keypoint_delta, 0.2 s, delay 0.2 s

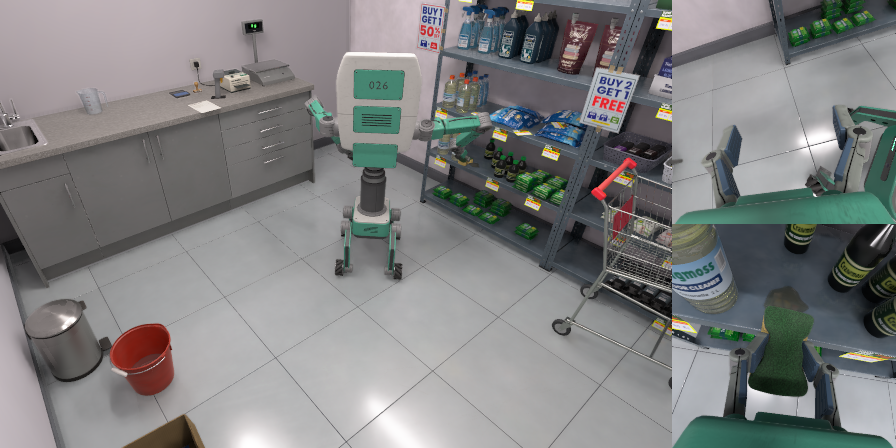R 923 1389 2781, 55 71 44, 63 0 -78, 39. L 183 1390 2781, 62 67 41, 56 0 -83, 102. Base. Camera 1955, 0 57 82, 100 0 0

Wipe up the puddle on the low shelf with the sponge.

R555520573502500497497500504 L500500500500500500500500500 B500500500
